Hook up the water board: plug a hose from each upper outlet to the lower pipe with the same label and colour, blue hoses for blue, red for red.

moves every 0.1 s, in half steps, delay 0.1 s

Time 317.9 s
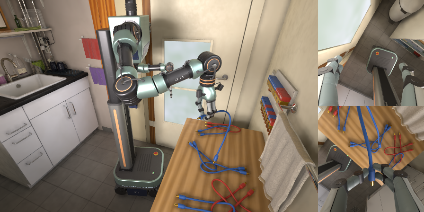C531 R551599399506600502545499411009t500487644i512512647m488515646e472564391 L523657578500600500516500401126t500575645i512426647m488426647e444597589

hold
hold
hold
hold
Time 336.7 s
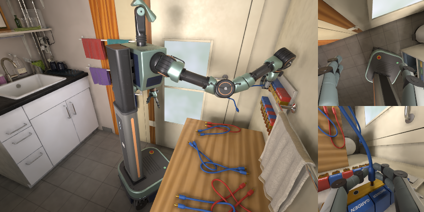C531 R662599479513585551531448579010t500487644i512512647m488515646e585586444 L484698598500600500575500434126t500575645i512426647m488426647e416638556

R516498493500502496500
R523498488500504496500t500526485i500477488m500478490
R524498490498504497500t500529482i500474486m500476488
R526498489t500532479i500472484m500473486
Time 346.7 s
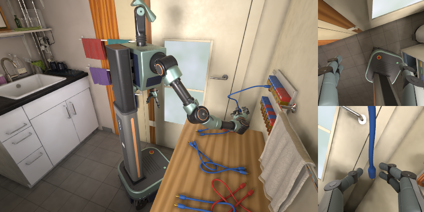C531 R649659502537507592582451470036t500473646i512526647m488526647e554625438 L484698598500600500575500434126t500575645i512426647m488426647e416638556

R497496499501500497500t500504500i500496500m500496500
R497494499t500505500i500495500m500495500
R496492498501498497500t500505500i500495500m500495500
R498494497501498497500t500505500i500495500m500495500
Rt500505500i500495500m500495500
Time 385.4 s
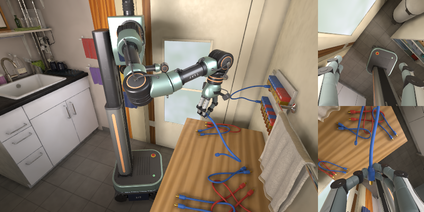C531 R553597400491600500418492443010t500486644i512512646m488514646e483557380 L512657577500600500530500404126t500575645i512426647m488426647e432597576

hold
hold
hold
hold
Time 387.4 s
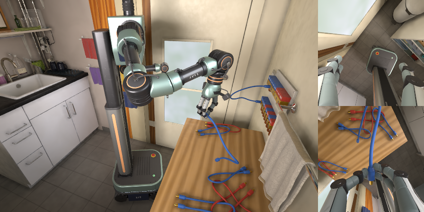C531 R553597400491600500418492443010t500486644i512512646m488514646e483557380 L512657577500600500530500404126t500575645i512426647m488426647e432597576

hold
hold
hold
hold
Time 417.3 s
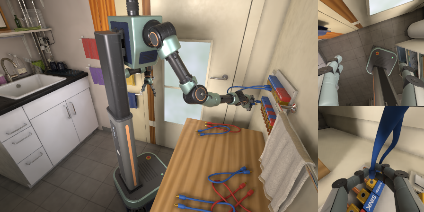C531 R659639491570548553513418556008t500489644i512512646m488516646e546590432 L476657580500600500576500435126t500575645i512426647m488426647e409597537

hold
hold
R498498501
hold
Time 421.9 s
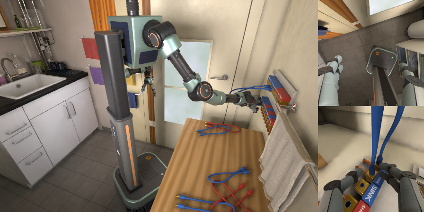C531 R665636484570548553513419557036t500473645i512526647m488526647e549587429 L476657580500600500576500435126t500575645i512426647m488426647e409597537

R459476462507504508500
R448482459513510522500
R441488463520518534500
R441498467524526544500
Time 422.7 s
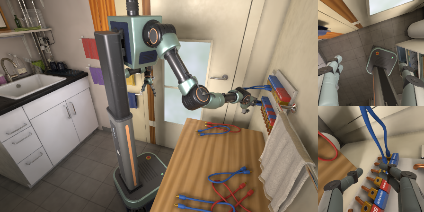C531 R645634472560564547557424531036t500473645i512526647m488526647e541582408 L476657580500600500576500435126t500575645i512426647m488426647e409597537

R426520488506550545500
R419522490502554543500
R416524492503556540500
R414524493504556537500
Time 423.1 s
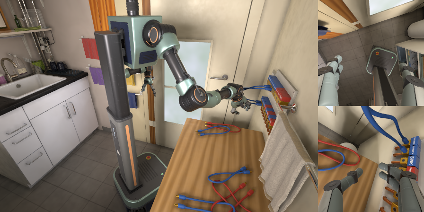C531 R631639469551580531584445504036t500473645i512526647m488526647e537582405 L476657580500600500576500435126t500575645i512426647m488426647e409597537

R416524492504556535500
R416526492504560535500
R420526491505560532500
R420528491505560532500
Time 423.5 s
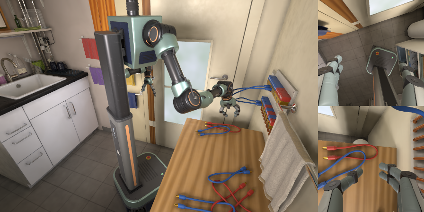C531 R614645467539591515589468467036t500473645i512526647m488526647e531585406 L476657580500600500576500435126t500575645i512426647m488426647e409597537

R425526491506560529500
R428528492505560527500
R428530492503560528500
R424534494503562528500
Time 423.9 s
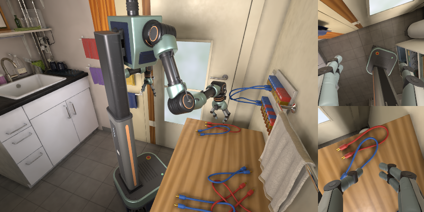C531 R598651465523597505571487430036t500473645i512526647m488526647e525589409 L476657580500600500576500435126t500575645i512426647m488426647e409597537

R427538495500562528500
R432544496499556526500
R438550497499550522500
R454552497498536515500
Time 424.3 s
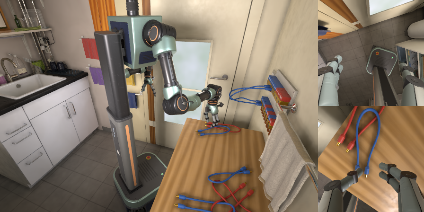C531 R581660464503600500533499405036t500473645i512526647m488526647e518593414 L476657580500600500576500435126t500575645i512426647m488426647e409597537

R471552498499522510500
R487534501
hold
R497500499500500500500
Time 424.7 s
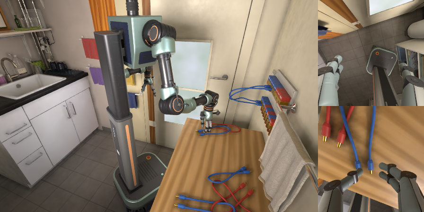C531 R575669463497600500519500402036t500473645i512526647m488526647e515595417 L476657580500600500576500435126t500575645i512426647m488426647e409597537

hold
Rt500502500i500498500m500497500
R500512500498498504500t500504499i500497499m500496499
R499530503498498508500t500501500i500499500m500498500
R499542505497498511500t500505499i500496499m500495499
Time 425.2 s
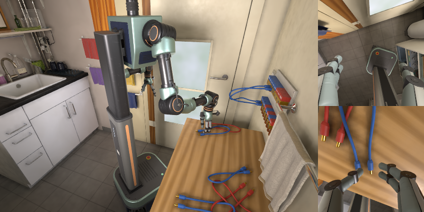C531 R575670463496600499519500402033t500474645i512525646m488524647e515596418 L476657580500600500576500435126t500575645i512426647m488426647e409597537

R499544503498498508500t500500501i500499500m500500501
R498538501499498505500t500504499i500497499m500496499
R497526499t500499501i500500501m500502501
R498514501m500501500
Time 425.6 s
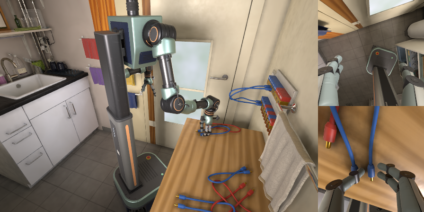C531 R575679464489599497521500402028t500477645i512523646m488522647e517598424 L476657580500600500576500435126t500575645i512426647m488426647e409597537

hold
Ri500501501
hold
Rt500503500i500499501m500497500
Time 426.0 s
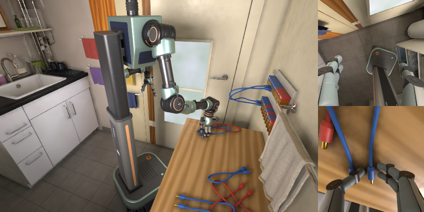C531 R575681464489599497521499402029t500476646i512522646m488523647e517598426 L476657580500600500576500435126t500575645i512426647m488426647e409597537

Rt500505500i500497501m500495500
R500504500501498502500t500505500i500496501m500495500
Rt500505500m500495500
R498504501t500505500i500496500m500495500
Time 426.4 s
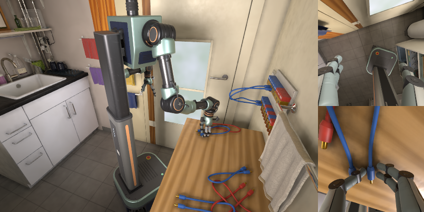C531 R575680464489599497522499402022t500481646i512521646m488518647e517598426 L476657580500600500576500435126t500575645i512426647m488426647e409597537

Rt500505500i500495500m500495500
Rt500503500m500495500
Rt500500499m500500499
Ri500496500m500500499
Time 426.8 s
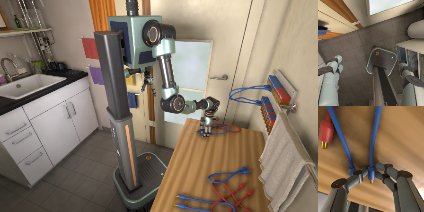C531 R575680464489599497522499402016t500484646i512519646m488515647e518598426 L476657580500600500576500435126t500575645i512426647m488426647e409597537

Ri500496500
hold
Rt500499500i500496500
hold
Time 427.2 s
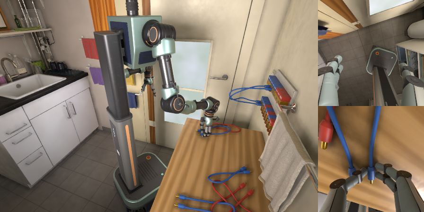C531 R575680464489599497522499402017t500483645i512517646m488516647e518598425 L476657580500600500576500435126t500575645i512426647m488426647e409597537

Ri500496500
Rt500502499i500499500m500498499
Rt500517493i500488496m500487495
Rt500529485i500479491m500477490
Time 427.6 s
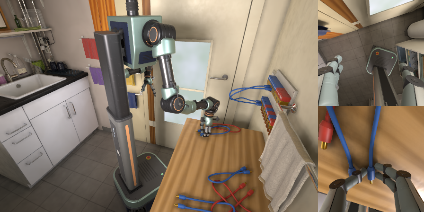C531 R575681464489599497522499402016t500483645i512516646m488515646e518598426 L476657580500600500576500435126t500575645i512426647m488426647e409597537

Rt500532480i500475488m500472486
Rt500531480i500475488
R498496501t500530481
R498490501
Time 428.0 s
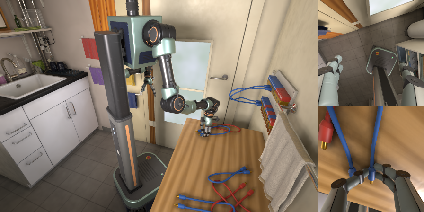C531 R575681464489599497522499402009t500488643i512514645m488515646e518598426 L476657580500600500576500435126t500575645i512426647m488426647e409597537

R500474500t500529482i500476488m500473487
R504458500t500524487i500480492m500478490
R516436504502500499500t500521489i500483493m500480492
R529416506504502500500
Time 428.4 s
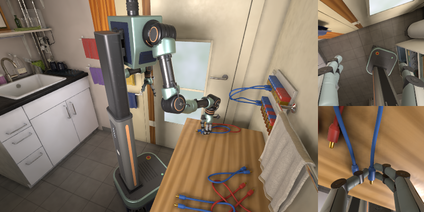C531 R576675464489599497522500402010t500488643i512514645m488515646e518598424 L476657580500600500576500435126t500575645i512426647m488426647e409597537

R535398507
R535384507504500500500
R526376508502494499500t500524487i500480491m500477490
R515376505502486499500t500527484i500477489m500474488
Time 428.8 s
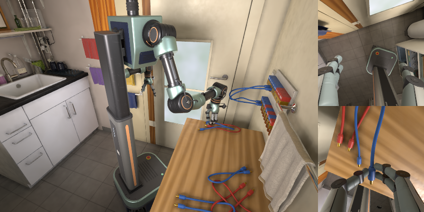C531 R583654466489599500521503402010t500488643i512514645m488515646e526593417 L476657580500600500576500435126t500575645i512426647m488426647e409597537

R505378501503472498500t500530481i500474487m500472486
R499384498506458499500
R499398498506446499500
R503414498507442496500
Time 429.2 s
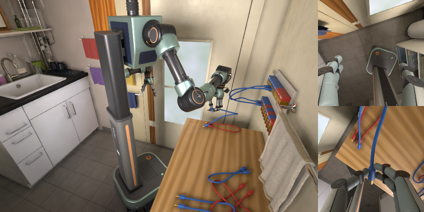C531 R585627466491600501548505412009t500488643i512514645m488515646e539582406 L476657580500600500576500435126t500575645i512426647m488426647e409597537

R510412497506438494500
R512404493503436493500
R521406488501434495500
R529420485501438495500
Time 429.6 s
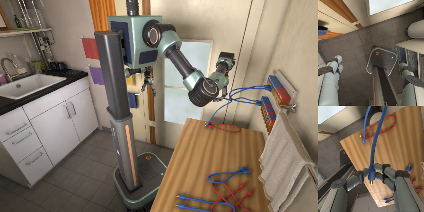C531 R587611465495600500578504438009t500488643i512514645m488515646e546572401 L476657580500600500576500435126t500575645i512426647m488426647e409597537

R533434485501444495500
R530448487501450495500
R524460490501458495500
R516472493502468496500
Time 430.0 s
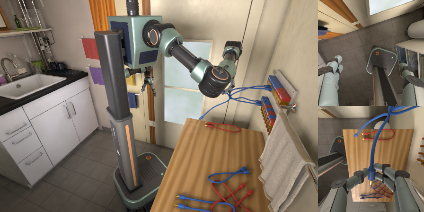C531 R595597462499600499597501476009t500488643i512514645m488515646e555557396 L476657580500600500576500435126t500575645i512426647m488426647e409597537

R509482495501482497500
R502490499502492499500
R498496501
hold
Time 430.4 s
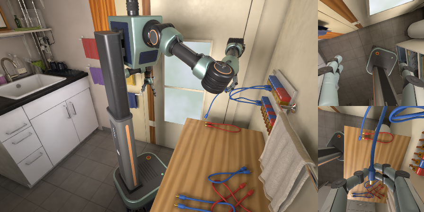C531 R596595461500600500599500485009t500488643i512514645m488515646e556553395 L476657580500600500576500435126t500575645i512426647m488426647e409597537

hold
hold
hold
hold
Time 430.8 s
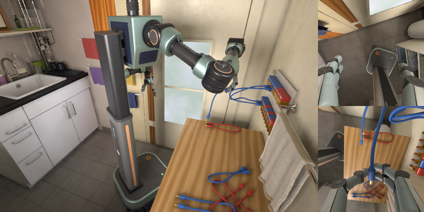C531 R596595461500600500599500484009t500488643i512514645m488515646e556553394 L476657580500600500576500435126t500575645i512426647m488426647e409597537

hold
hold
B498498505
B493493517
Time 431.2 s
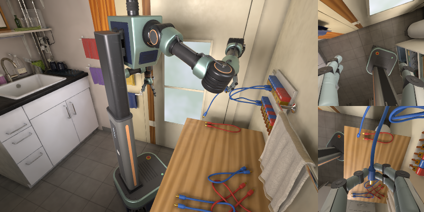C531 R596595461500600500599500484009t500488643i512514645m488515646e556553394 L476657580500600500576500435126t500575645i512426647m488426647e409597537

B486485535
B479477552
B474471563
B473470566
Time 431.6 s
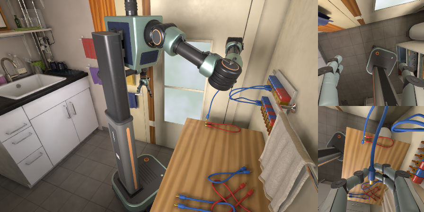C531 R597595469500600500600500498009t500488643i512514645m488515646e566552397 L462657571500600500584500446126t500575645i512426647m488426647e402597518

B475472562
B480477552
B486484535
B494493517
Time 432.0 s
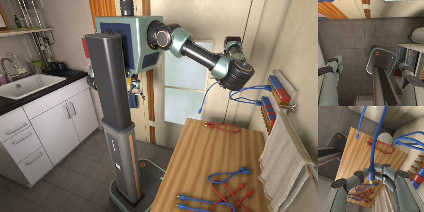C531 R598595475500600501599500512009t500488643i512514645m488515646e576553401 L450656557500600501591500458126t500575645i512426647m488426647e397597500

hold
hold
hold
hold
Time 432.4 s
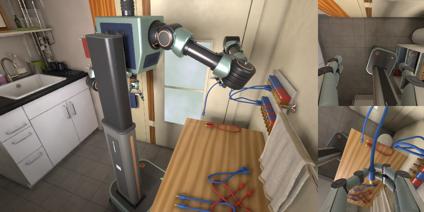C531 R598595478500600500599500514009t500488643i512514645m488515646e578553402 L448657557500600500592500460126t500575645i512426647m488426647e397597496

hold
hold
hold
hold
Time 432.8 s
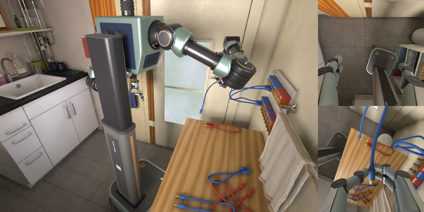C531 R598595477500600500599500513009t500488643i512514645m488515646e578553402 L449657556500600500592500460126t500575645i512426647m488426647e397597496

hold
hold
hold
hold
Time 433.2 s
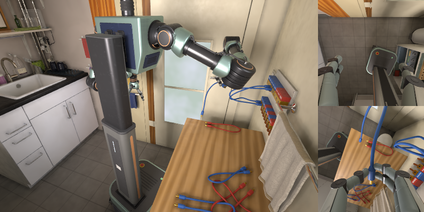C531 R598595477500600500599500513009t500488643i512514645m488515646e578553402 L449657556500600500592500460126t500575645i512426647m488426647e397597496

hold
hold
hold
R497500499 L497502499
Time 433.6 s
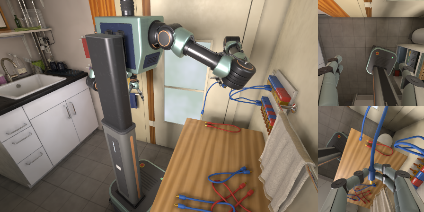C531 R598595477500600500599500513009t500488643i512514645m488515646e578553402 L449657556500600500592500460126t500575645i512426647m488426647e397597496

R497512499e500514500 L497514499e500514500
R497528499e500532500 L497530499e500532500
R497542499e500546500 L497544499e500544500
R497548499e498548501 L497550499e502546499
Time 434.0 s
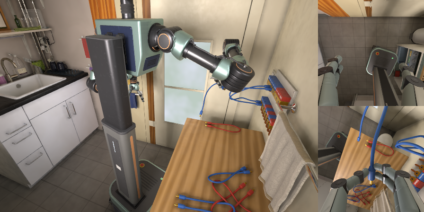C531 R598601477500600500599500513009t500488643i512514645m488515646e578558402 L449663556500600500592500460126t500575645i512426647m488426647e397603496

R497546499e498546501 L497546499e502544499
R496536500t500529482i500476488m500473487e502540499 L497538499e500544500
R497518499t500524487i500480491m500477490e504524500 L497520499e498532501
Rt500521489i500482492m500480491 Le500512500
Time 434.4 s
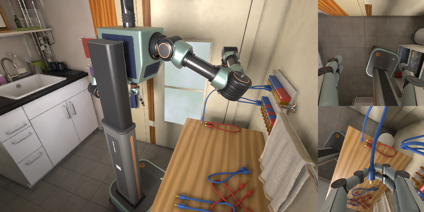C531 R598609477500600500599500513010t500488643i512514646m488515646e578567402 L449671556500600500592500460126t500575645i512426647m488426647e397611496

hold
Ri500482492
hold
hold
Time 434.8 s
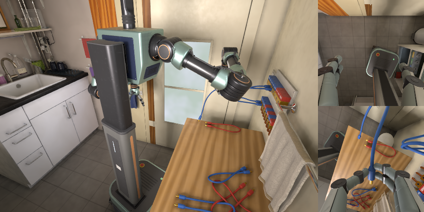C531 R598609477500600500599500513010t500487643i512514646m488515646e578566402 L448670556500600500592500460126t500575645i512426647m488426647e397611496

hold
hold
hold
hold
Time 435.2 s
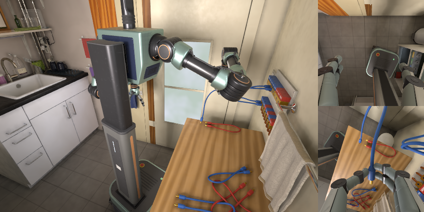C531 R598609477500600500599500513010t500487643i512514646m488515646e578566402 L449670556500600500592500460126t500575645i512426647m488426647e397611496

hold
hold
hold
hold
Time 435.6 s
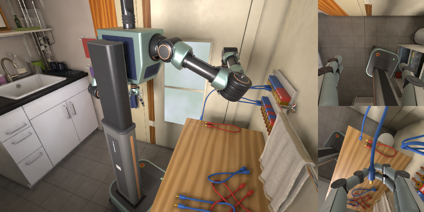C531 R598609477500600500599500513010t500487643i512514646m488515646e578566402 L449670556500600500592500460126t500575645i512426647m488426647e397611496

hold
hold
hold
hold
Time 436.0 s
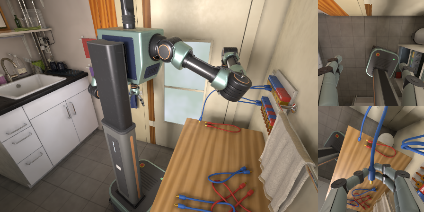C531 R598609477500600500599500513010t500487643i512514646m488515646e578566402 L449670556500600500592500460126t500575645i512426647m488426647e397611496

R515484514505488497500
R536472530512476493500
R558462547519462489500
R571456558524452486500t500523487i500481491m500478490
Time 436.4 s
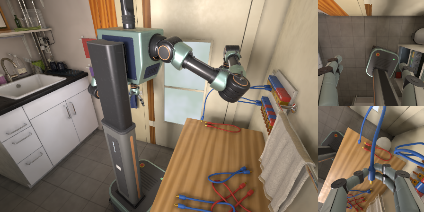C531 R605605483503600508596495529010t500487643i512514646m488515646e579570407 L448670556500600500592500460126t500575645i512426647m488426647e397611496

R578456565526446482500t500526485i500478490m500476489
R584460567526444477500t500529482i500476488m500473487
R591462567527442475500t500530481i500474487m500472486
R595466562525444476500
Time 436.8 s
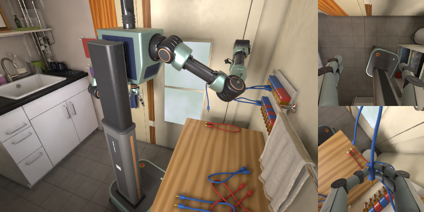C531 R621598495509596526579477557009t500488643i512514646m488515646e580575416 L449670556500600500592500460126t500575645i512426647m488426647e397611496

R592470550520444472500
R593474535518444468500
R600484515515450466500
R605498500511460468500
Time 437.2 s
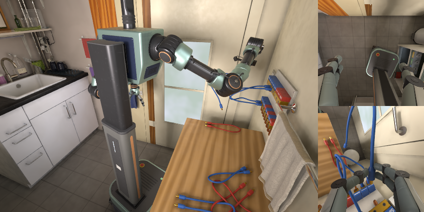C531 R641592505513589544546456577009t500488643i512514646m488515646e583576428 L449671556500600500592500460126t500575645i512426647m488426647e397611496

R595518488508474474500 L499498498
R578530482504486484500
R557534478499494491500
R538528482
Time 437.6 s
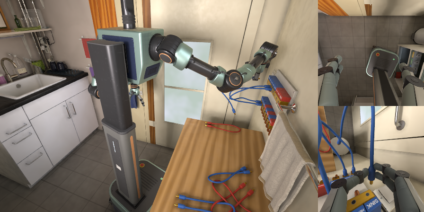C531 R660596503518585550525447581009t500488643i512514646m488515646e585573433 L449670556500600500592500460126t500575645i512426647m488426647e397611496

R517516490
Rt500526486i500478490m500476489
Rt500521489i500482492m500480491
hold
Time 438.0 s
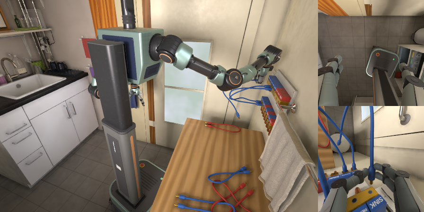C531 R664600501518585550524447582010t500488643i512514646m488515646e586573435 L449670556500600500592500460126t500575645i512426647m488426647e397611496

hold
hold
R496496498500498500500
R496494498
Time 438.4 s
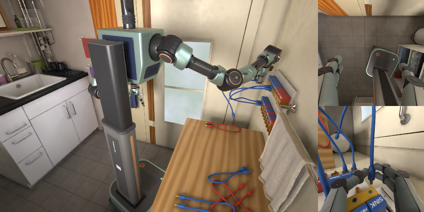C531 R664600501518585550524447582010t500487643i512514646m488515646e586573435 L449670556500600500592500460126t500575645i512426647m488426647e397611496

hold
hold
hold
hold
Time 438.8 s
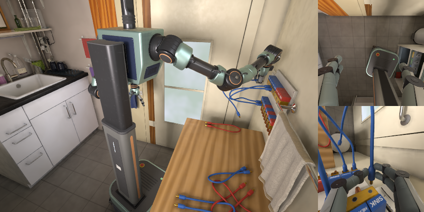C531 R664599501518585550523447582010t500487643i512514646m488515646e586572435 L449670556500600500592500460126t500575645i512426647m488426647e397611496

hold
hold
hold
hold
